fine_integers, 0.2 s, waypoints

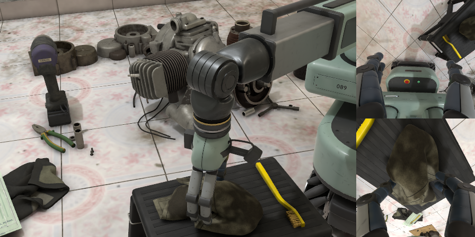R 619 -300 333, -1 -1 -100, 99 17 -1, 81, tips 0 -50 145, 12 48 146, -12 48 146. L 529 -7 525, 0 0 -100, 0 -100 0, 126, tips 0 75 145, 12 -74 147, -12 -74 147. Camera 1155 -11 895, -70 -46 -54, -53 85 -3
61874,-30040,33293,-20239,-24007,133,8072,0,-4957,14513,1151,4831,14626,-1151,4820,14623,52946,-667,52505,31414,-7,54,12610,0,7515,14544,1151,-7408,14653,-1152,-7408,14653

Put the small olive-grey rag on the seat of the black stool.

61881,-30051,33900,-20238,-24007,132,8025,0,-4931,14483,1152,4853,14637,-1151,4779,14625,52942,-672,52507,31411,-7,57,12610,0,7515,14544,1151,-7408,14653,-1152,-7408,14653
